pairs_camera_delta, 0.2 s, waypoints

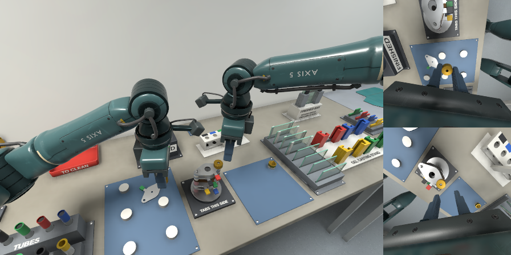R 100 64 492, 0 80 59, 24 -58 78, 35. L -70 120 434, 1 79 61, 4 61 -79, 25. Base. Head 0 37. Camera 505, 0 -80 -60

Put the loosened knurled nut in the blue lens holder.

R: position x=-22 y=+12 z=+1 rotation rx=+0.0 ry=-1.4 rz=-0.8 | L: position x=-32 y=+38 z=+4 rotation rx=-0.2 ry=-0.1 rz=+0.2 grip=-4 | base forward=+0 left=+0 turn_left=+0.0
